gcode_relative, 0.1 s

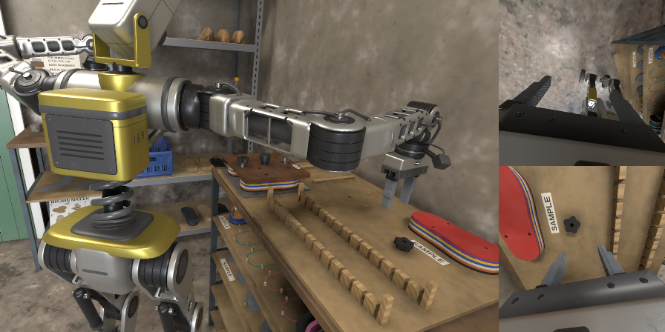R 83 -666 133, 1 1 -100, -61 79 0, 59. L 331 269 235, 0 0 -100, 0 -100 0, 110. Base. Camera -613 -384 439, 93 11 -35, 15 -99 7

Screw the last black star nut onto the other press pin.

T1 G91 G1 X-5.4 Y-9.0 Z-17.0 A-0.1 B0.0 C2.8 S58.7
